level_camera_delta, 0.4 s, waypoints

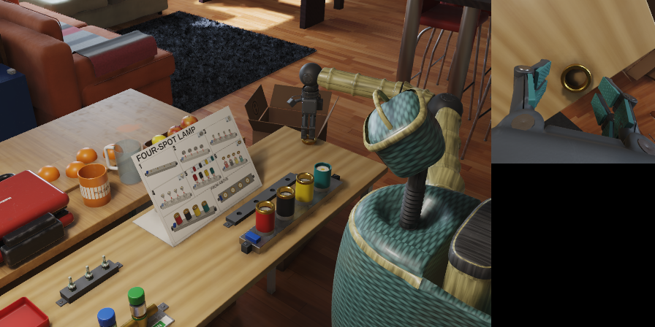R 233 1062 1905, 1 100 0, 13 0 99, 76. Base. Camera 1120, 0 54 84, 100 1 0

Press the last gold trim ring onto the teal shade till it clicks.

R504514504 B500500500
